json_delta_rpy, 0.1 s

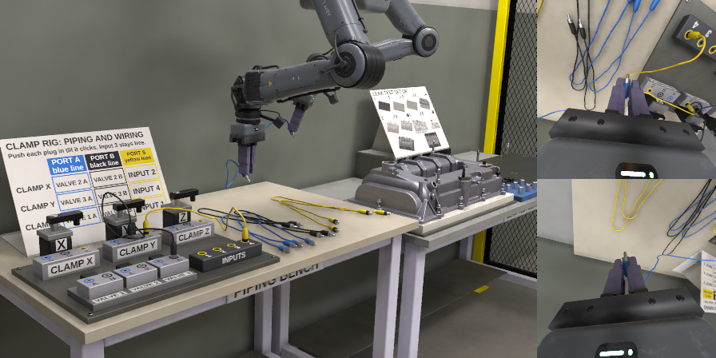R 211 -193 248, 34 7 -94, -19 98 0, 12. L 190 198 187, 1 2 -100, 16 99 2, 12. Base. Camera -508 1680 537, 38 -90 -22, -92 -40 2

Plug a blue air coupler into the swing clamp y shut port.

{"right": {"position": {"x": -1.1, "y": -4.0, "z": 2.1}, "rotation": {"roll": 0.4, "pitch": -0.4, "yaw": -1.2}, "grip": 0.00}, "left": {"position": {"x": 4.0, "y": 1.2, "z": 12.6}, "rotation": {"roll": -0.6, "pitch": -3.5, "yaw": 0.3}, "grip": 0.00}}
